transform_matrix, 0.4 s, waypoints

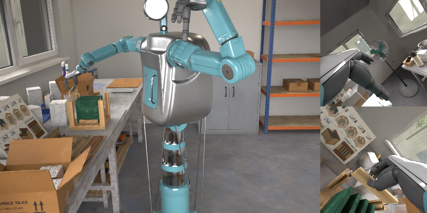R 445 -561 247, 6 -12 -99, 92 -38 10, 5, tips 15 38 124, 24 57 125, 7 57 125. L 215 564 631, 40 32 -86, -57 -64 -51, 96, tips 15 12 123, 21 -106 124, 4 -106 125. Base. Camera 630 1431 666, -35 -90 -27, -93 37 -3
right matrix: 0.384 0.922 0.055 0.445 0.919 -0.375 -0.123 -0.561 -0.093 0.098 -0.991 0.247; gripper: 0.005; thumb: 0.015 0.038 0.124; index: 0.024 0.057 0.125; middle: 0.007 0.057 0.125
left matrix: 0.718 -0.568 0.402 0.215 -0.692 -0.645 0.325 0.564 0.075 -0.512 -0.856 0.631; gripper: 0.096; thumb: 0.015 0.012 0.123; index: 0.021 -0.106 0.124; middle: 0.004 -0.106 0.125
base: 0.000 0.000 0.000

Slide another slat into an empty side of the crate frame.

right matrix: 0.375 0.926 0.055 0.445 0.922 -0.366 -0.125 -0.560 -0.096 0.098 -0.991 0.234; gripper: 0.000; thumb: 0.016 0.049 0.120; index: 0.023 0.053 0.124; middle: 0.006 0.052 0.122
left matrix: 0.711 -0.575 0.405 0.215 -0.700 -0.635 0.326 0.564 0.070 -0.515 -0.854 0.631
